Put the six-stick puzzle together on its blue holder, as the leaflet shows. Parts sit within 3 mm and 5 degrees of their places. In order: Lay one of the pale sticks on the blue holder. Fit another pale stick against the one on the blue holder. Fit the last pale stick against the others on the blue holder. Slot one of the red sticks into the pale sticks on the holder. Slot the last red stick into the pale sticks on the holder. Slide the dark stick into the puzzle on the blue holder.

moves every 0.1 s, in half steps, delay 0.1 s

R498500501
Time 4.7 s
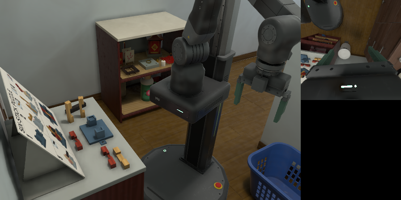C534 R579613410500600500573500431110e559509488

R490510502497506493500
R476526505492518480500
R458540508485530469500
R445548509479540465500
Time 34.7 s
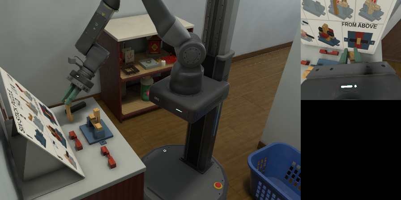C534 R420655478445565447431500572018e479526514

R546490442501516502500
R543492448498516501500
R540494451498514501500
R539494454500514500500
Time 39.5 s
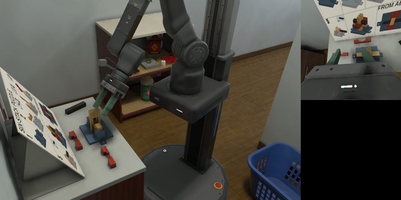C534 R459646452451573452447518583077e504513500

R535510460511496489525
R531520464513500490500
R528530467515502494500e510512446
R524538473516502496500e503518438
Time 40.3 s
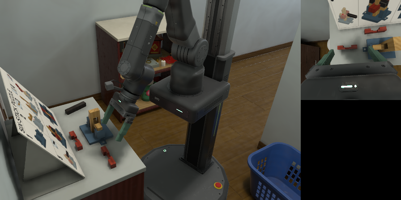C534 R470659437455583468449505586110e512517476

R511544485503504514500
R511542485499504513500
R509538485496502510500
R506526489494502507500
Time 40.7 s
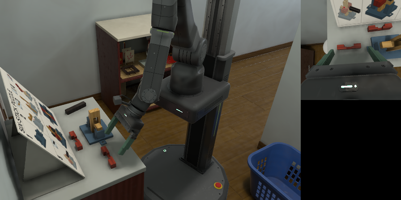C534 R472669433446579471451499587110e514528457

R505516496495502504500
R504506500
hold
hold
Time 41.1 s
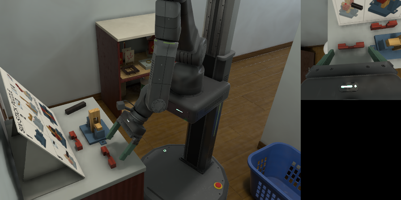C534 R473672432444577469452500588110e515533449

hold
hold
hold
R497500503
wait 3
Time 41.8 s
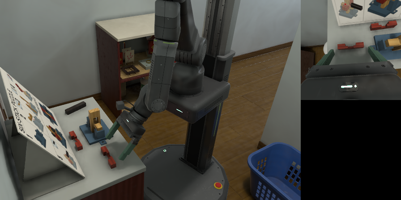C534 R472672432444577469452500588110e515534449

hold
R501498502
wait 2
R495510498
R489522494
R484528492
R481526490
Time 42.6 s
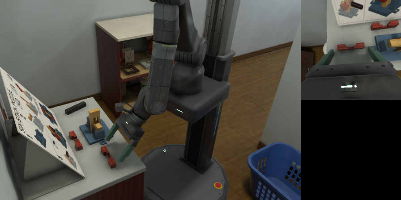C534 R471675431444577469452500588110e513536447

R484522493
R490516496
hold
hold
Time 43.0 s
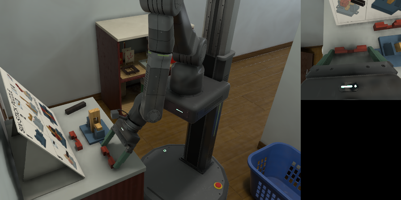C534 R468680429444577469452500588110e510541443

R501498502500500500460
R501500502500500500460
R501500502500500500460
R501498502500500500460
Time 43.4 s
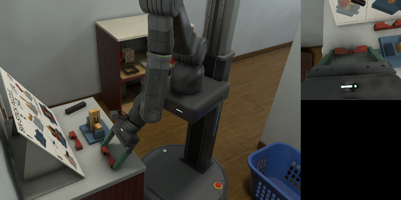C534 R468680429444577469452500588099e510542443

R501498502500500500490
R501498502500500500490
R501498502500500500490
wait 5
R500474504500496500500
R499450507502490499500
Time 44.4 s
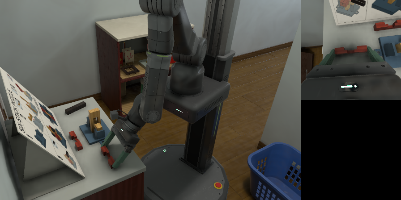C534 R468680429444577469452500588099e510541443

R495446513507480495500
R492454518513472490500
R494464517511474491500
R496470512506480493500
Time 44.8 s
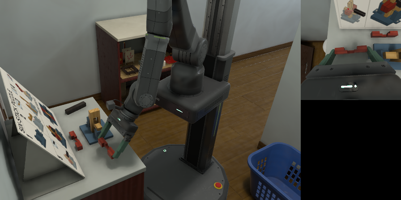C534 R466670432451581466440497580099e509529457

R496476512504482494500
R496478512504482494500e487476553
R496468510502474495500
R492454512498464494500
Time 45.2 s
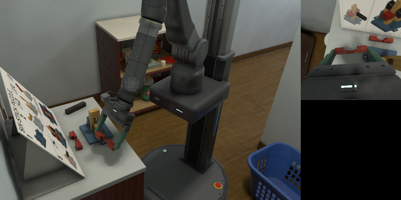C534 R466664434461584463428497570099e508523468

R491454521496460495500
R489456522493460499500
R488458522488460503500
R486462523485458506500
